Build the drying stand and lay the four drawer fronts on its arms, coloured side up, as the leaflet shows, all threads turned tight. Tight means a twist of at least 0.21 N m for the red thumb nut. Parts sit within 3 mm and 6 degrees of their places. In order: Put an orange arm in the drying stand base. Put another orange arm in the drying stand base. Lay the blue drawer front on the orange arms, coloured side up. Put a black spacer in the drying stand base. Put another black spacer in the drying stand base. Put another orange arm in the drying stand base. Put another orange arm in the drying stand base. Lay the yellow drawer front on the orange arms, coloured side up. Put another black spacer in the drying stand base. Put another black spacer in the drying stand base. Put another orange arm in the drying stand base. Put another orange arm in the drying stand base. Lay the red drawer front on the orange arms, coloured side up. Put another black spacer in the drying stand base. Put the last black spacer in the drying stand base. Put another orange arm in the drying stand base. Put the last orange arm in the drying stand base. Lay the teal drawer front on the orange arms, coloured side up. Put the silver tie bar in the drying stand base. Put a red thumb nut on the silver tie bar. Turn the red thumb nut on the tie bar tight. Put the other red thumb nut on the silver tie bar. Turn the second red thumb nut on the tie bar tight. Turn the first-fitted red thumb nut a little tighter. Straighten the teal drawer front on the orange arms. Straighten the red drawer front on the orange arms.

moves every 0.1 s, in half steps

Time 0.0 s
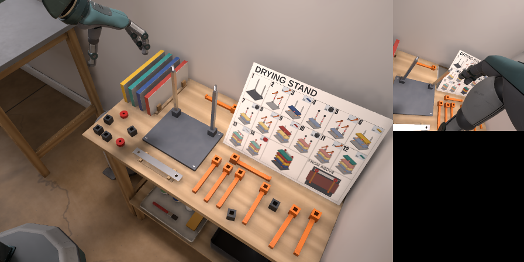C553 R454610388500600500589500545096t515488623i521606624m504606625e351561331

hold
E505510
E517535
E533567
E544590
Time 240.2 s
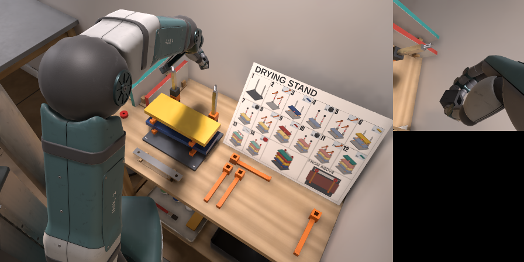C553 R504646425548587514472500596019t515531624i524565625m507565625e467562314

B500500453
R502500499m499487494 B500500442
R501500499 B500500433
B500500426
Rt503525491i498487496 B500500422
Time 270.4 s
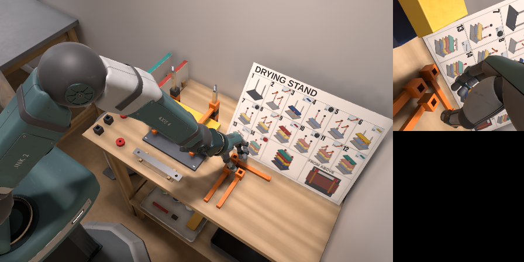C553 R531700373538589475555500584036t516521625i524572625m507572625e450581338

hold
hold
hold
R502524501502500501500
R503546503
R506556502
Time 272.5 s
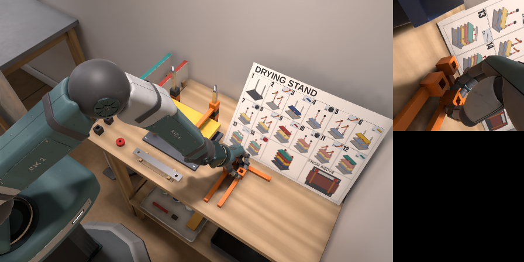C553 R534713372537589474556500583020t515532623i524566625m507566624e457590340

R500466500
R504454501t502518494m500491497
R508444502
R519426508
R528412513
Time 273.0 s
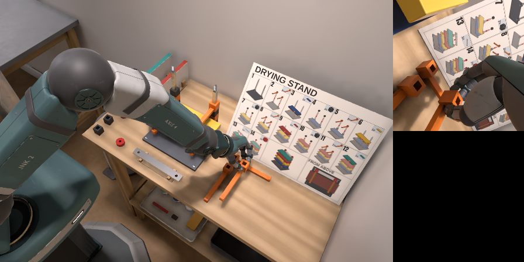C553 R535700373538589475556500583020t515531624i523566625m507566625e452583338

R535402515
R541396517
R543396517
R541396517
R540396519
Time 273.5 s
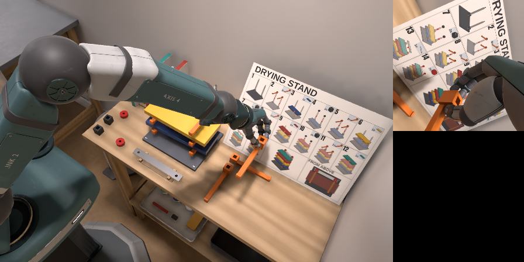C553 R545674378537589474556500583020t515531624i523566625m507566625e446576335

R540398519
R541402517
R537406515
R531420514
R524438509
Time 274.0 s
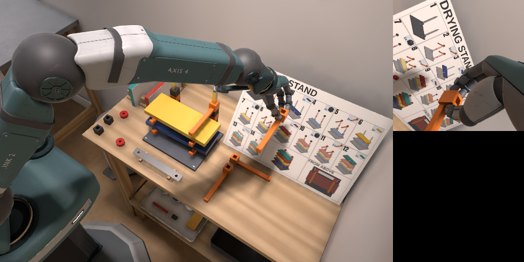C553 R555649382537589474556500583020t515531623i523566625m507566625e445575334

R515466505
R506486502
hold
hold
hold
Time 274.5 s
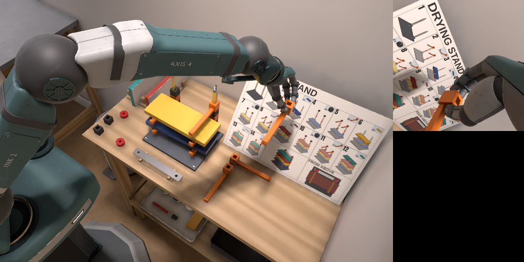C553 R557645383537589474556500583020t515531623i523566625m507566625e446575335

B494500500
B485500500
B473500500
B463500500
B453500500
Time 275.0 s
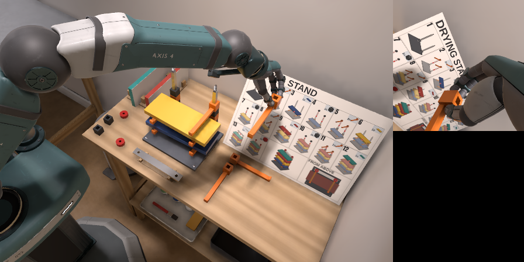C553 R547645390537589474556500583020t515531623i523566625m507566625e438575340

B445500500
B439500500
B434500500
B431500499
B429500499
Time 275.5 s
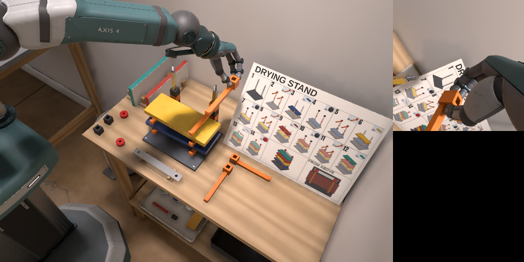C553 R523645406537589474556500583020t515531624i523566625m507566625e412575358

B430500500
B433500500
B437500500
B443500500
B450500500
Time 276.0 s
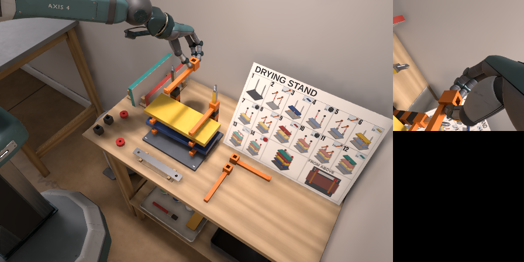C553 R493645427538589474556500583020t515531623i523566625m507566625e384575377

B459500500
B470500500
B481500500
hold
hold
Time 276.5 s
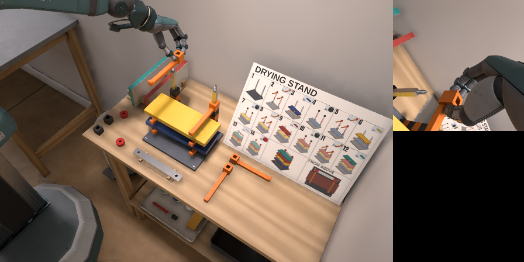C553 R483645434538589474556500583020t515531623i523566625m507566625e372575385

hold
hold
hold
hold
R501500498
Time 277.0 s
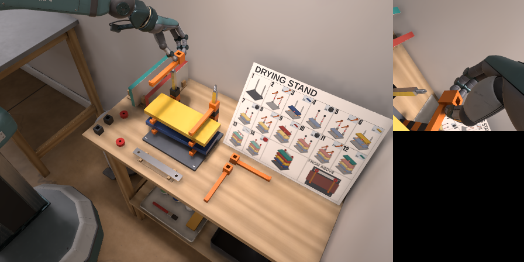C553 R484645433537589474556500583020t515531623i523566625m507566625e373575385

hold
hold
R484506510
R471514519501496502500
R471518519
R482520511
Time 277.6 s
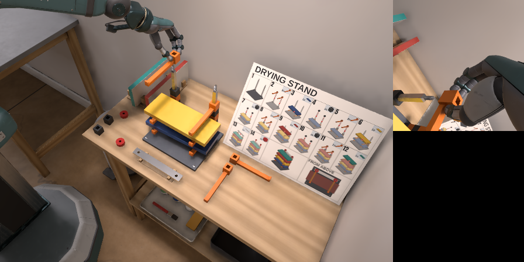C553 R480647436537589475555500583020t515531623i523566625m507566625e371574386

R493522504
R498522501
R498524499
R498526499
R500528500
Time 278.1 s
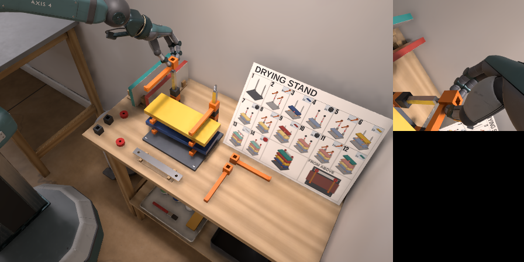C553 R479653437537590476555500584020t515531623i523566625m507566625e372575387

R500528500
R500530500
R500532500
R500540500
R500546500
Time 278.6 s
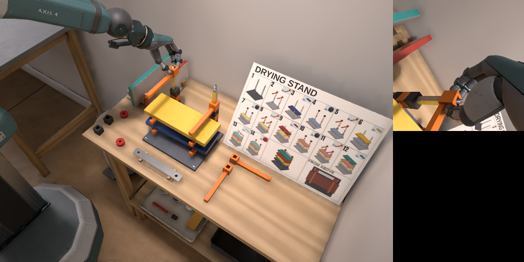C553 R479662437537590476555500584020t515531624i523565625m507565625e374577388

R500552500
R500558500
R500550500
R500540500t502520493i499490497m499490496
R500526500t502518494i499491497m499491496
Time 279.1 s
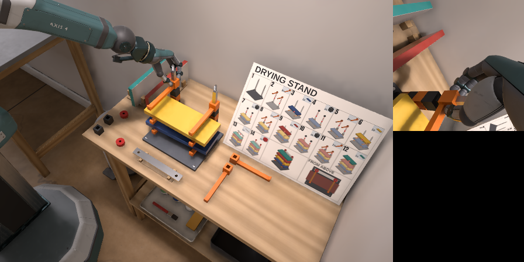C553 R479675437537590476555500584020t515531624i524566625m506565625e378582390

R500520500
R500512500
Rm500492497
Rt502520493m500491497
Rt502523492i499489497m500490496
Rt502519494i499491498m499491497
Rt501506498i500497499m500497499
Rt500499500i500501500m500501500
Rt500497500i500503500m500503500
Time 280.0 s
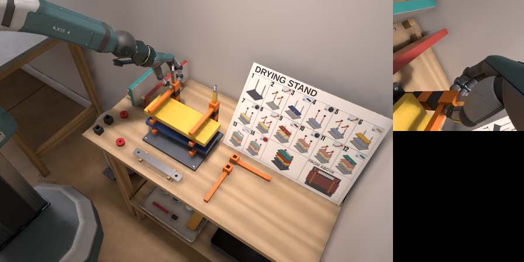C553 R479677437537590476555500584022t515530624i524566625m506566625e378583390

Rt500495500i500505500m500505500
Rt500487500i500512500m500512500
Rt501485500i500508500m500509500
Rt501485500
Rt502490501m500501501
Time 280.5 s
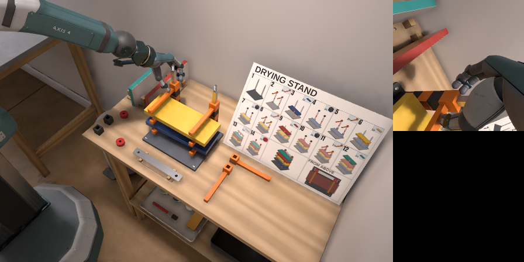C553 R479677437537590475555500584049t514513623i524577625m506577625e379583390

hold
R499498502
R494488505t502500501
R489476507500498500500t502502501
R485464508t500505500
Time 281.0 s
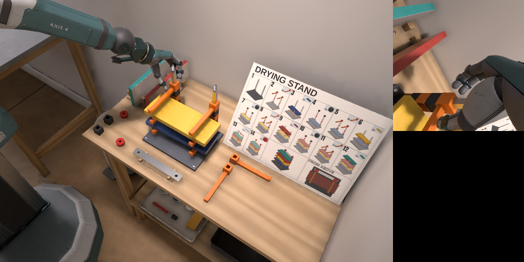C553 R477674438537590476554500584051t516511625i524577625m506577626e377582390

R481462509504502501500t499505500
R472468502513512506500
R464480495519524512500t499502500
R458494487528534517500
R458506481532540520500
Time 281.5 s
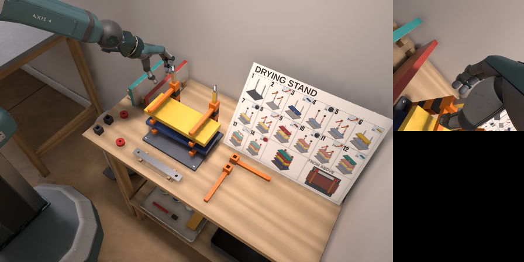C553 R468669437525596485569493572047t515515625i524577625m506577626e371575388

R456514478535546521500
R455514476535548521500
R457514477535546521500
R458514479532542518500
R464512481528536517500
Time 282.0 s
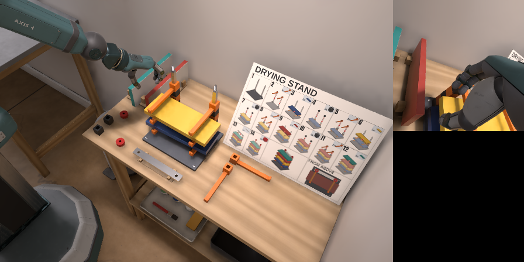C553 R457673433507599509593490537047t515516625i524577625m506577626e366570384

R473508486521530513500
R484506491512518508500
hold
hold
hold
B496500500
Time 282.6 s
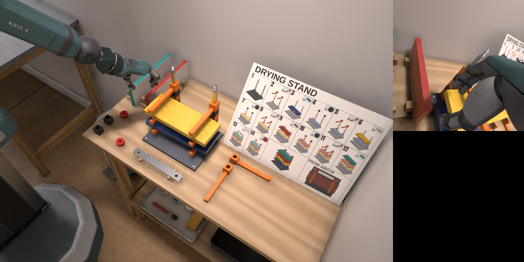C553 R454674431503599517596493526047t515516625i524577625m506577626e364568382

R500500500500500500500 B483500500
B468500500
B458500500
B460500501
B472500500
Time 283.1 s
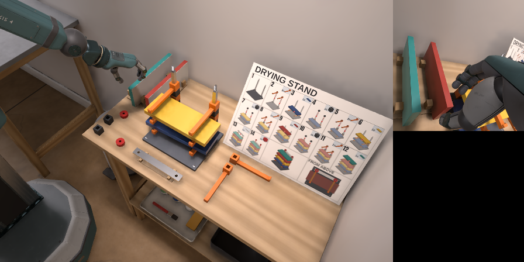C553 R441674440503599517596493526046t515516625i524577625m506577626e352568391

hold
hold
hold
hold
hold
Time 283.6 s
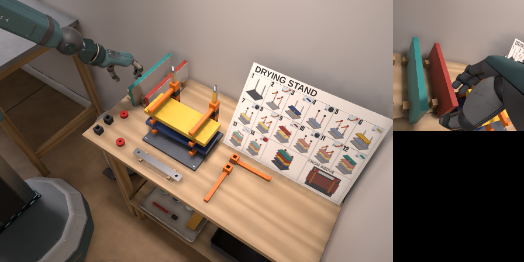C553 R439674441503599517596493526046t515516625i524577625m506577626e350568393

hold
hold
hold
R521504513511514505500
R547510525521528513500
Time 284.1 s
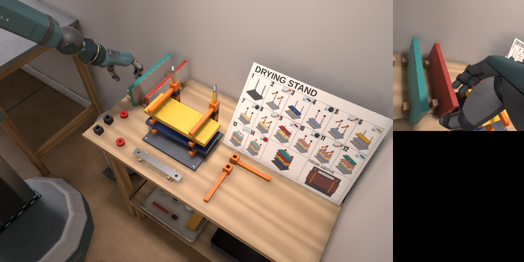C553 R440674442502598519597493522046t515516625i524577625m506577626e351569393

R567516535530540517500
R576518540536546519500
R579518543540550520500
R579518543538550520500
R572518538535546517500
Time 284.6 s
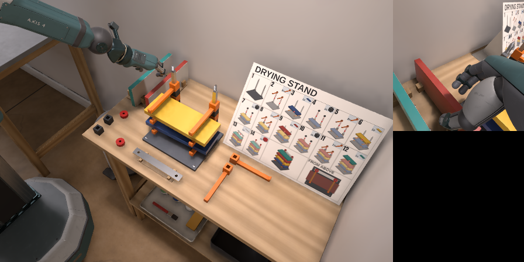C553 R459678454499588548598510483046t515516625i524577625m506577626e364582399

R561514533531540514500
R549510525526532512500
R536508519518524510500
R520506510510512503500
R508500502504504499500
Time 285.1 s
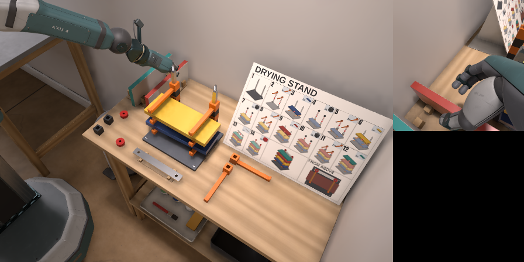C553 R471681461505577563589525462046t515516625i524577625m506577626e371593403

hold
hold
hold
hold
R500528500
R500556500
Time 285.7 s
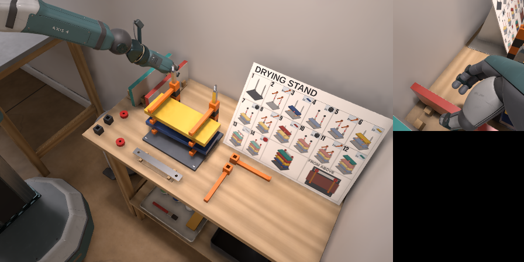C553 R471681461506577564589525462046t515516625i524577625m506577626e371594403

R502568501
R502560499
R501548498
R499536498
R498526499
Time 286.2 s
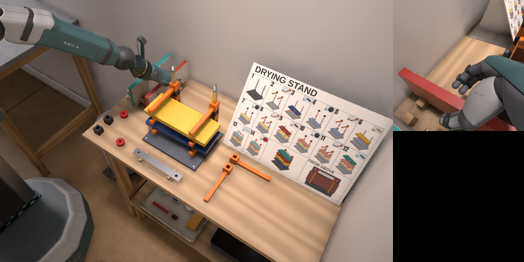C553 R471696461506577564589525462046t515516625i524577625m506577626e375601405

R500520500
R500512500
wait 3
R501500498
hold
R501500498
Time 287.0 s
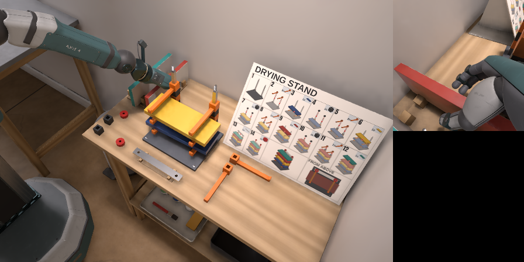C553 R471699461506577564589525462046t515516625i524577625m506577626e376603405

R501500498
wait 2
Rt500506500i500495501m500494500
Rt500512500i500489501m500487500
Rt500512500i500488500m500487500
Rt500512499i500486499m500487499
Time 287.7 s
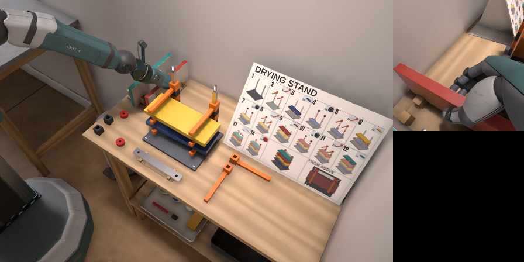C553 R471699461506577564589525462026t515525625i524567626m506566626e376603405

Rt500511499i500493499m500494499
Rt500501500i500494500m500495500
Rt501509497i499495498m500495498
Rt502521492i498490496m499490495
Rt504530487i497487494m499487493
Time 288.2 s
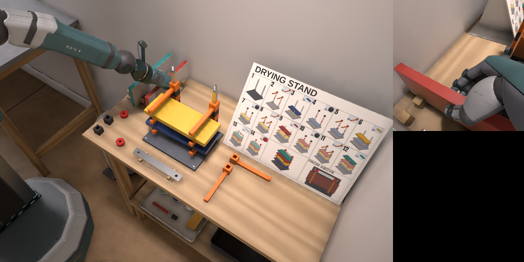C553 R471700461506577564589525462015t515531624i524560625m506560625e376603405

R500490500t503529488i497486495
R498480501t503529488i497484494m499485493
R498470501
R498464501
R498452501
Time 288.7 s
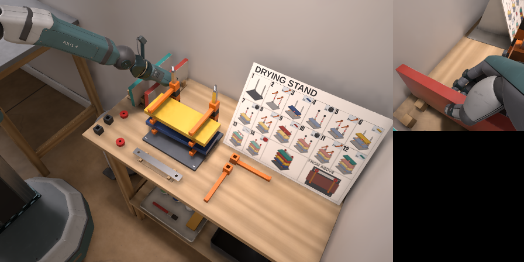C553 R472694460506577563589525462013t515532624i523561625m505560625e375600404

R499438504
R497426503t503527488m500486493
R499418504
R499420502t503526490i498485495
R499432502
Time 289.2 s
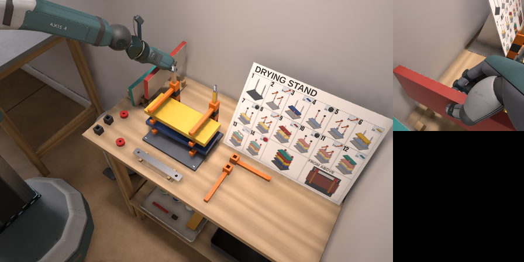C553 R471675461506577563589525462013t515532623i524560626m505560625e370591402

R498460501
R498484499
Rt503524491m500487494
R500498500t503523491i498487495
Rt503523492
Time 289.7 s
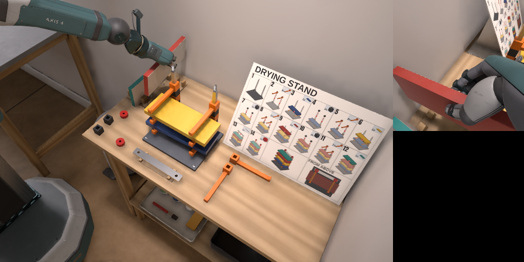C553 R471672461506577563589525462013t514532624i524560626m506560625e368589402

Rt503522492
hold
R498498501
hold
hold
hold
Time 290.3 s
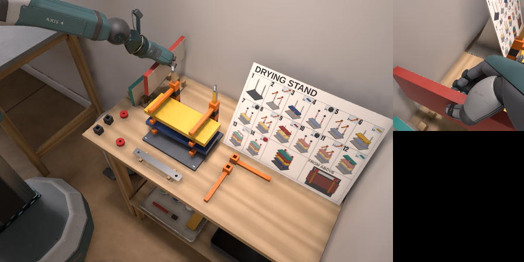C553 R471672461506577564589525462013t514532624i524560626m506560625e368589402

R484478478507512504500
R468458455516524509500
R453440436521534513500
R445436427525540514500
R443434424527544514500
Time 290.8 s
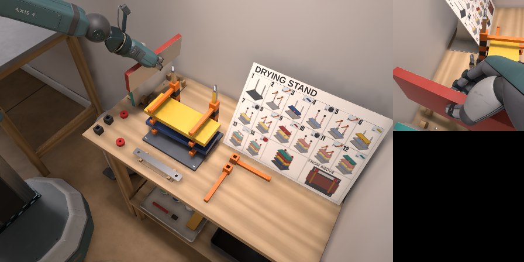C553 R462660448518567572574539446013t514532624i524560626m506560625e359576395

R440432423527544514500
R440430423527544514500
R441432426525544514500
R443434426525544514500
R447436427527544514500
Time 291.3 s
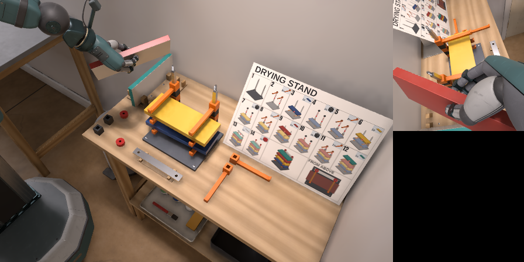C553 R448642429541552575544561434013t514532624i524560626m506560625e339560383

R464452433527546514500
R488474444528546513500
R522504454528546513500
R546526464528544513500
R564540469528546511500
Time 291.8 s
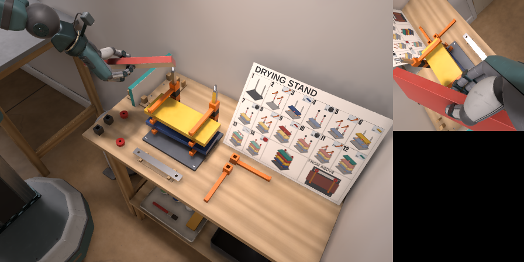C553 R450640417562541566513578439013t514532624i524560626m506560625e334558380

R571544471528546511500
R573546472527544508500
R573548472527544508500
R573548472529546509500
R571546473529546509500
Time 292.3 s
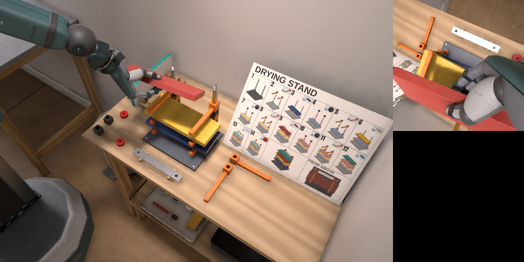C553 R470652409582533546485591461013t514532624i524560626m506560625e352568382

R565544478525540508500
R555542483520532504500
R537540495514520502500
R520536504
R507522506
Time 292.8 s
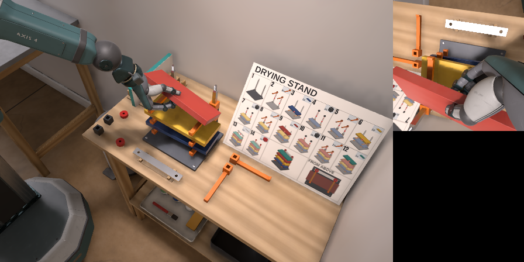C553 R483663405590531530474594480013t514532624i524560625m506560626e365578384

R501508504t505522492m500486493
hold
hold
hold
hold
R501508502501500498500
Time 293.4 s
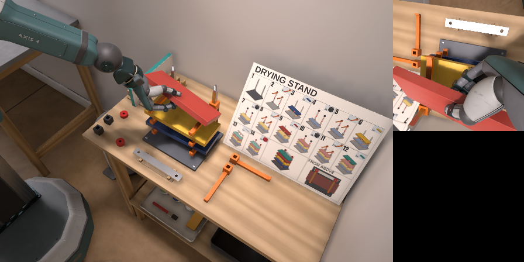C553 R483664406590531530474594480013t515532624i524560625m507560625e366579384

R503518505501500496500
R499526504501500496500t503521493
R492528498
R491528495
R493526496t505521493
